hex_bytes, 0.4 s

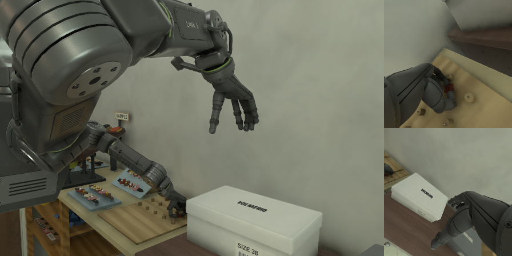R 79 76 613, 0 100 0, 73 0 68, 81, tips 13 -10 103, 18 89 104, 3 90 105, -11 90 102, -24 88 86. L -38 482 1061, 0 100 0, -86 0 -50, 8, tips 15 -24 90, 15 -53 91, 6 -36 58, -8 -33 52, -18 -33 47. Base. Camera 494, 0 13 99, 100 -2 0

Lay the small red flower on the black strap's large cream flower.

8008008008008008000008008008008008008008008008008008008008008008008088066DD800800800FFF8007F28018048158027FF7FF7EA8027F67D97FE7F27E0800800800
